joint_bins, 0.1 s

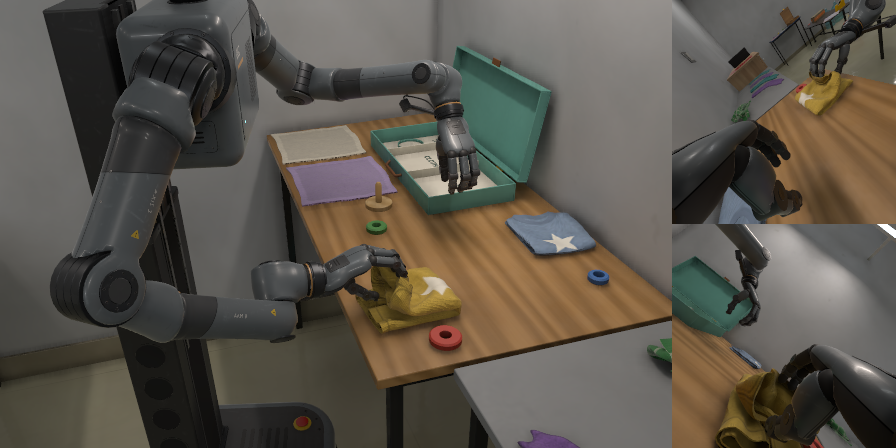R joints -24 48 -45 109 -113 -35 137, 354 -99 59, 67 23 -71, 66 24 71, 47, tips 17 15 124, 26 78 125, 6 79 125, -15 78 121. L joints 19 46 -23 107 76 -74 -44, 522 182 126, 0 0 -100, -23 97 0, 44, tips 17 -17 123, 26 -77 125, 6 -77 125, -15 -77 121. Torso joints 721. Base. Camera 298 -1072 725, -2 88 -48, 100 0 -5

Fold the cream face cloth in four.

126 128 130 131 132 132 123 131 128 126 128 128 130 128 128 130 128 127 130 128 128 128 128 128 128 128 128 117 128 128 128 128 128 128 128 128 128 128 128 128 128 128 128 128
